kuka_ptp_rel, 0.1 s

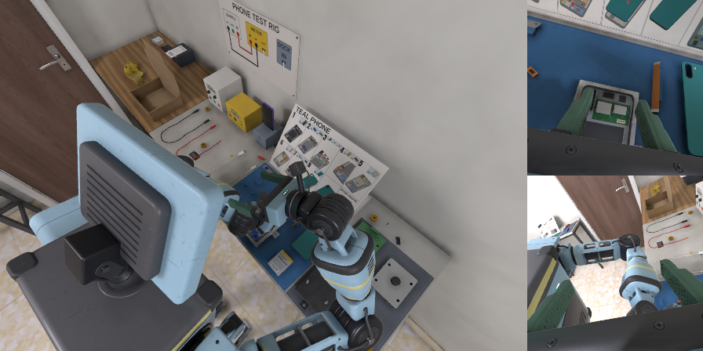R joints 89 33 -27 114 -63 76 1, 379 -61 417, -12 93 -33, 97 4 -25, 110. L joints 88 11 -89 108 -156 90 86, 493 -45 52, 69 -12 -71, -16 -99 1, 54. Torso joints 460. Base. Camera 191 -296 945, 38 37 -85, 64 -77 -5

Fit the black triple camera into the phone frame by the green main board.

L: PTP_REL {A1 0.60, A2 2.04, A3 0.69, A4 1.76, A5 0.98, A6 -0.69, A7 -1.32}
